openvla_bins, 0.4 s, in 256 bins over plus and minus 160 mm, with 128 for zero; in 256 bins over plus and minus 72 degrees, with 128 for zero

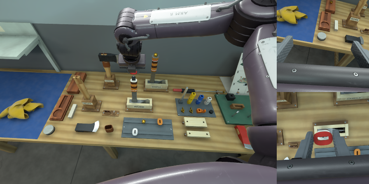R -24 -106 630, 2 25 97, 100 3 -2, 35. L -573 272 364, 4 -46 89, 99 -7 -8, 110. Base. Head -13 52. Camera 760, 0 -61 -79

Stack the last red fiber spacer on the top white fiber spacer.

127 129 133 127 128 129 70 128 128 128 128 128 128 255 128 128 128 128 128
